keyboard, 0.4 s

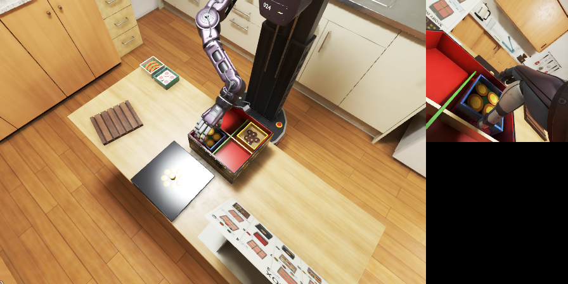R 1 758 433, -19 96 -20, -66 -28 -70, 81, tips 12 -14 102, 18 92 102, 4 92 104, -10 93 101, -24 91 84. Base. Camera 879, 1 89 46, 100 -2 0

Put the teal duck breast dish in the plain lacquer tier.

> d5 r16 w3 thumb 1 -6 -3 index 0 5 -3 middle 0 6 -3 ring 0 6 -4 little 1 1 -2
